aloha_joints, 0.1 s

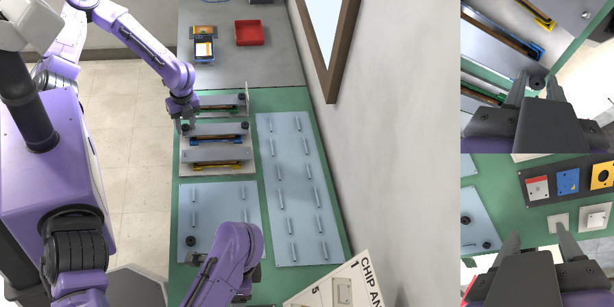R joints 155 96 36 133 -40 -128 103, 353 -347 981, 0 0 -100, -28 -96 0, 63. L joints 137 60 28 126 -62 -73 -12, 404 271 877, 0 0 -100, -100 -10 0, 37. Torso joints 724. Base. Camera 213 -705 1879, 22 62 -76, 94 -34 0
[2.383, 1.041, 0.496, 2.197, -1.084, -1.281, -0.205, 0.40, 2.713, 1.680, 0.632, 2.325, -0.701, -2.239, 1.791, 0.67, 0.724, 0.000, 0.000, 0.000]

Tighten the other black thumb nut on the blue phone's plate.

[2.448, 0.969, 0.412, 2.197, -1.058, -1.198, 0.402, 0.40, 2.712, 1.682, 0.631, 2.325, -0.702, -2.239, 1.790, 0.67, 0.725, 0.000, 0.000, 0.000]
